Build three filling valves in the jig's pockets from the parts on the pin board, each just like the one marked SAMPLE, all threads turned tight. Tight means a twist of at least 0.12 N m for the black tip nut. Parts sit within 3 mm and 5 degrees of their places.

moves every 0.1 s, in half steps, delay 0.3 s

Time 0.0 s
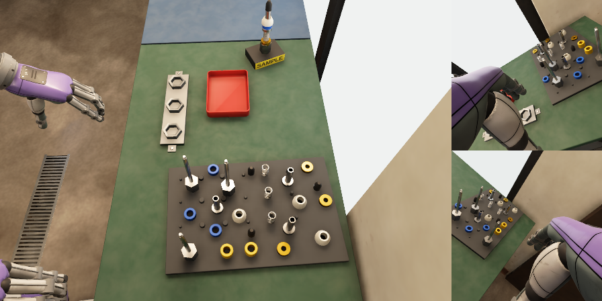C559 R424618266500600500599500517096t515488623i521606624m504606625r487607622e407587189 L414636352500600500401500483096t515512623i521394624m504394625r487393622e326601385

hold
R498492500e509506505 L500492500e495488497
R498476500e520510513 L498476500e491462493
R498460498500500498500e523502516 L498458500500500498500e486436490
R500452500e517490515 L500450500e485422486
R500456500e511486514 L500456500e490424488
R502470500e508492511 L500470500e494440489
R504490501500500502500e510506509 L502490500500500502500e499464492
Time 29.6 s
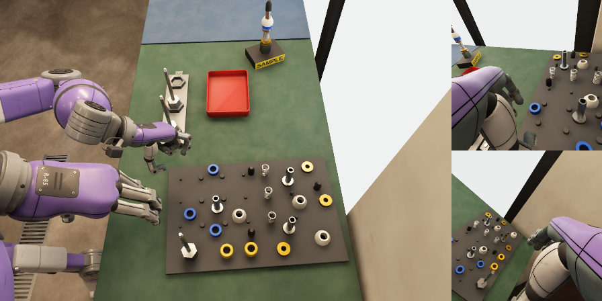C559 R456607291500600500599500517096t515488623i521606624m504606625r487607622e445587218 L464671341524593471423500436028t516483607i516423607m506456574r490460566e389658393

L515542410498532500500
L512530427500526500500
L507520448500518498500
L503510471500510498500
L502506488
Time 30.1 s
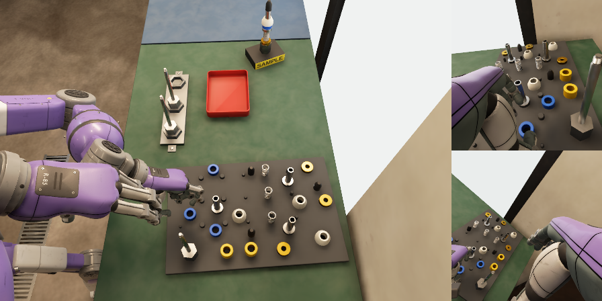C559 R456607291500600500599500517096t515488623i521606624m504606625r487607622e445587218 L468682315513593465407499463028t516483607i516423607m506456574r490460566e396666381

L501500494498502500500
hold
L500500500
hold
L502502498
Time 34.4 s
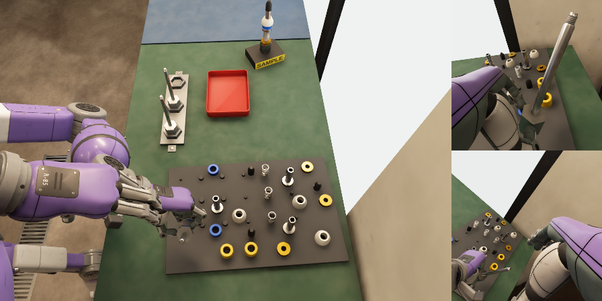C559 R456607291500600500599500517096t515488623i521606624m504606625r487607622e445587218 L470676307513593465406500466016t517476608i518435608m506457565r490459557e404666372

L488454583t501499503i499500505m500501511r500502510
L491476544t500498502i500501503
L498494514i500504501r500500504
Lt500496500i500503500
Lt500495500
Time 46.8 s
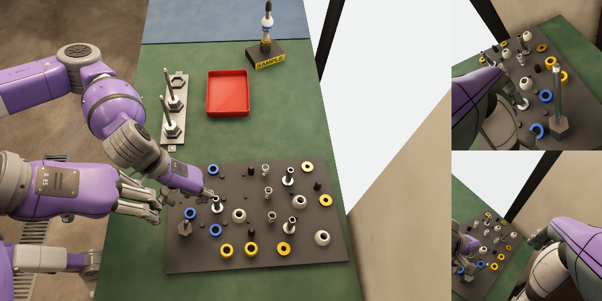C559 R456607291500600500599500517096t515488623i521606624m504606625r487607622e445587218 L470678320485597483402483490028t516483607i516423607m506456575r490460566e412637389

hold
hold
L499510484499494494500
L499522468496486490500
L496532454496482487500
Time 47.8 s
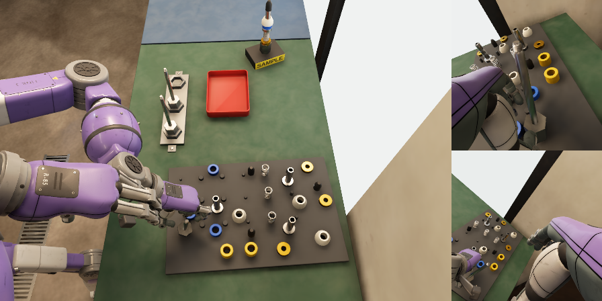C559 R456607291500600500599500517096t515488623i521606624m504606625r487607622e445587218 L469688311496598480403491478028t516483607i516423607m506456575r490460566e412645383

L498516502
hold
hold
hold
L498502498499496508500t500497500i500503500
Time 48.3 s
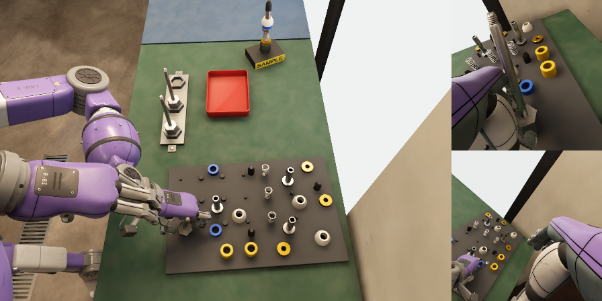C559 R456607291500600500599500517096t515488623i521606624m504606625r487607622e445587218 L469694310498598480403494476028t516483607i516423607m507456572r490460566e411648382

L498498498498494512500t501495500i501505500
L498500498500496510500
L498500498t501497500i501505501
Lt500498500i500505501
Li500505500
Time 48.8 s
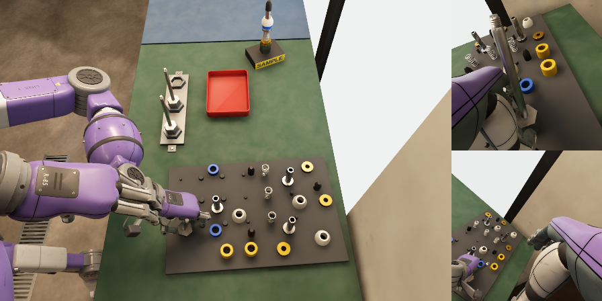C559 R456607291500600500599500517096t515488623i521606624m504606625r487607622e445587218 L468693310494598480404488473023t517480607i517427607m507456574r490460566e412648381

Lt499504500i500506500
Lt499501499i500501499
L498500500t500496499i501504498m500500499r500500499
L498496500t501490498i502508496m500500497r500500497
L500488500t501489497i502510495
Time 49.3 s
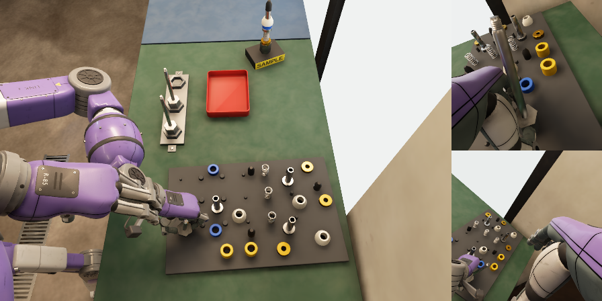C559 R456607291500600500599500517096t515488623i521606624m504606625r487607622e445587218 L468693310493598480405487473020t517479607i517433608m507456574r490460566e413648381

L502478500m500500497r500500497
L502468500t501489496i502512495m500500497r500500497
L501462504m500500497
L497470521498498498500m500500497r500500497
L493478544m500500497r500499497
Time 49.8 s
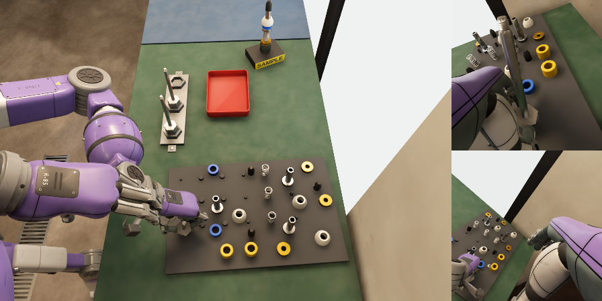C559 R456607291500600500599500517096t515488623i521606624m504606625r487607622e445587218 L468691310492598480405487473016t517476606i518433608m507456570r490460563e413647381

L489476569498496498500e461476555
L486464586497494496500m500500497r500499497e449466568
L485452594497494496500e437460572
L484444598497494496500e430456569
L484440598495494497500m500499498r500499499
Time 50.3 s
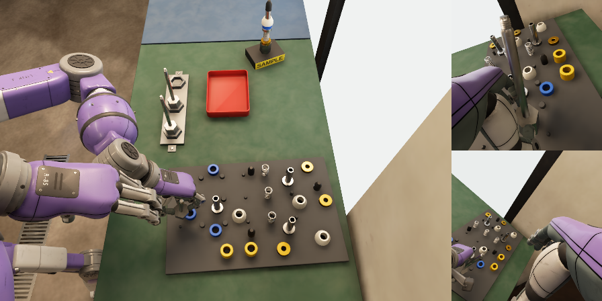C559 R456607291500600500599500517096t515488623i521606624m504606625r487607622e445587218 L466682323495597478405488470016t517475607i518433608m507456565r490459558e406641391

L484444596495494497500
L486442596497494496500
L484442598497494496500
L484442598497494496500
L484446598497494496500
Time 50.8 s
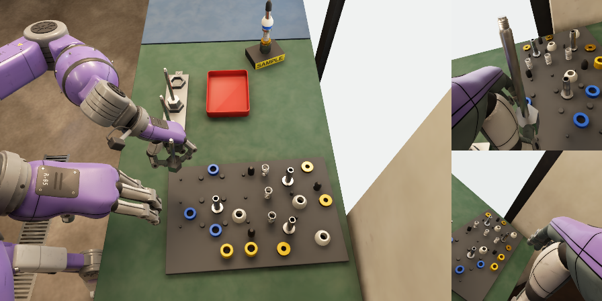C559 R456607291500600500599500517096t515488623i521606624m504606625r487607622e445587218 L463669346499597475406491466016t517475607i518433608m507455563r490458556e391632404

L484450598497494496500
L483452602497494494500
L483460604497494494500
L484466608497494494500
L484478608497494496500
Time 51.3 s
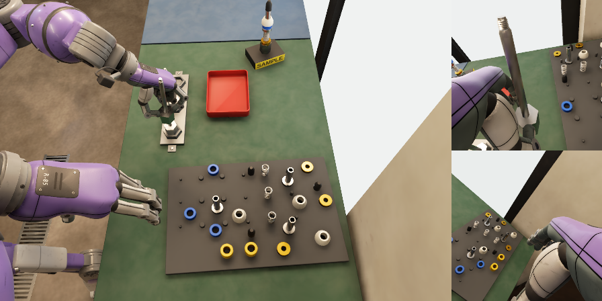C559 R456607291500600500599500517096t515488623i521606624m504606625r487607622e445587218 L458655371504596472408493461016t517475607i518433608m507455562r490458556e371622412

L482488611497492496500
L481500613497492494500
L482512609497494494500
L483528604499494494500
L482540600499494496500
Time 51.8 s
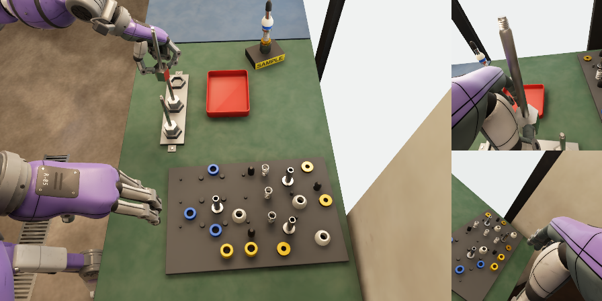C559 R456607291500600500599500517096t515488623i521606624m504606625r487607622e445587218 L454649400510595470410496456016t517475607i518433608m507455562r490458556e354614413

L484556596497494496500
L486566587497494496500
L489578577499494496500
L488584563499496496500
L492590548
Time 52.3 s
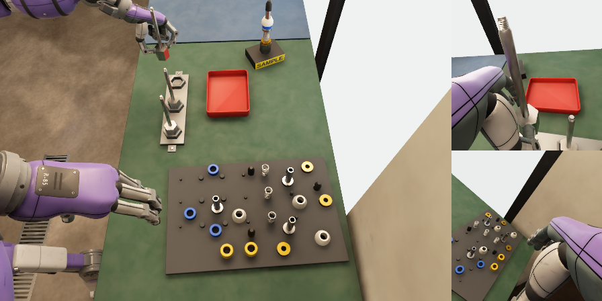C559 R456607291500600500599500517096t515488623i521606624m504606625r487607622e445587218 L450659427516593468412498452016t517475607i518433608m507455562r490458556e348611413

L494586534502498498500
L497570519502498500500
L497544509
L498524502
L498512500
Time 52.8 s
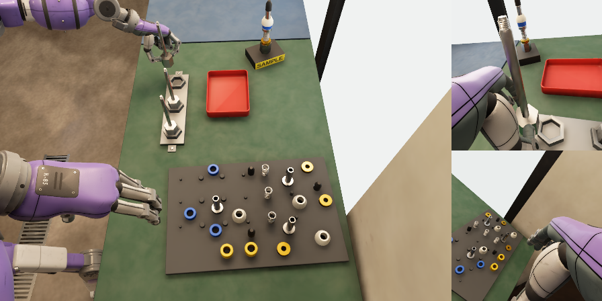C559 R456607291500600500599500517096t515488623i521606624m504606625r487607622e445587218 L448682440519593468414500449016t517475607i518433608m507455562r490458556e353616413

L500506500
hold
hold
hold
L505496493498500498500
